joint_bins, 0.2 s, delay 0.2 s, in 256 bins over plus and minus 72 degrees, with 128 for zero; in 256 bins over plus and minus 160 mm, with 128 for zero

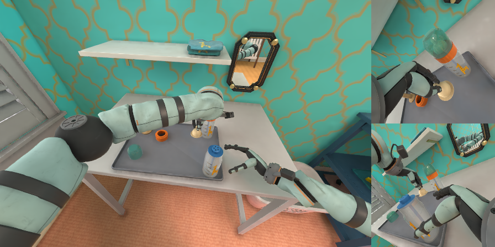R joints 8 76 -17 130 -165 7 -53, 464 -195 98, 18 95 -26, 98 -19 0, 81, tips 13 -10 103, 18 89 104, 3 90 105. L joints 106 15 -72 67 86 -104 116, 609 -104 119, 0 0 -100, -99 -13 0, 4, tips 13 -30 104, 18 -47 106, 3 -46 105. Torso joints 149. Camera 219 -11 486, 75 -8 -66, -9 -100 2

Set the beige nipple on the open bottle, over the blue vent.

128 128 128 128 128 128 128 255 128 128 128 128 128 128 128 128 128 135 130 129 139 140 119 139 0 128 126 127 128 129 127 128 128 128 128
